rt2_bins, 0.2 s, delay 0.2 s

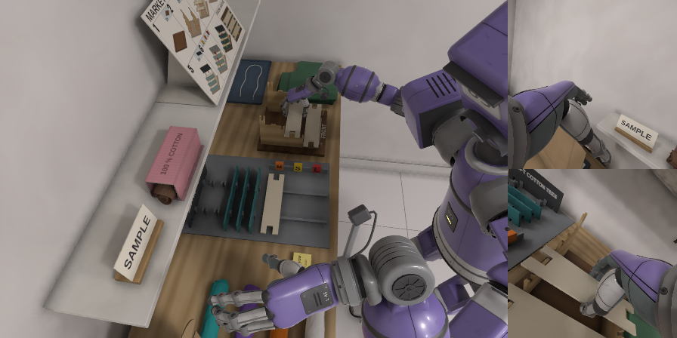R 331 -618 103, 0 -4 -100, 97 -25 1, 53, tips 15 13 124, 24 80 126, 6 81 125, -11 43 55. L 551 206 518, 70 -46 -55, -68 -66 -31, 96, tips 15 12 123, 21 -106 124, 4 -106 125, -13 -107 122. Base. Camera 525 405 1026, -1 -63 -77, -100 7 -5

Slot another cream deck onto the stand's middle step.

0 128 128 126 130 128 128 154 128 128 128 128 128 128 128 128 128 128 128 128 128 128 128 128 128 128 0 128 128 128 128 128 128 128 128 128 128 128 128 128 128 128
